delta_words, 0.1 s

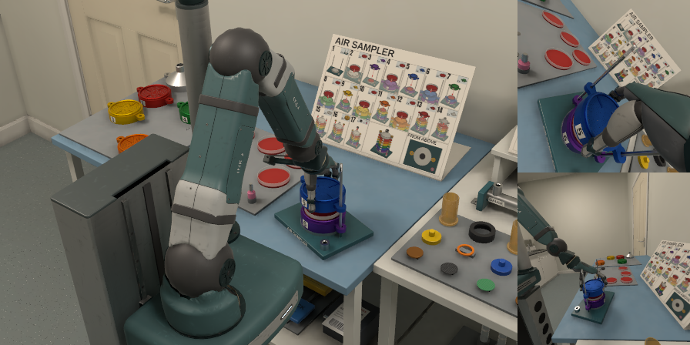R 88 982 1346, 2 100 -2, 45 1 89, 96, tips 15 -2 126, 21 114 118, 4 114 122. Base. Camera 1085, -3 56 83, 100 6 0

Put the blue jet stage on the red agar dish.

R right 1 down 18 near 1 tipaway 0 close 11t501536500i498477506m502481503 B500500500
